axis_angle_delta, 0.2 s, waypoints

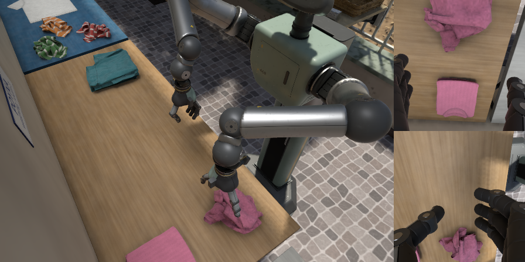R 475 -116 1082, 0 1 -100, -100 -1 0, 40, tips 0 -30 145, 23 28 146, 0 28 146, -23 28 147. L 559 250 1097, 0 1 -100, -1 100 1, 126, tips 0 76 145, 23 -74 147, 0 -74 147, -23 -74 147. Base. Camera 842 546 1898, -34 -54 -77, -84 55 -1

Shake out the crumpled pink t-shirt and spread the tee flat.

right position: 0.0 0.0 0.0; gripper: 4.0; thumb: 0.0 -0.1 0.0; index: 0.0 -0.1 0.0; middle: 0.0 0.0 0.0; ring: 0.0 0.0 0.0
left position: -3.7 -0.5 -1.3; rotation: -0.03 1.00 0.03 1.8; gripper: 12.6; thumb: 0.0 -0.1 0.0; index: 0.0 0.0 0.0; middle: 0.0 0.0 0.0; ring: 0.0 0.1 0.0
base: 0.0 0.0 0.0
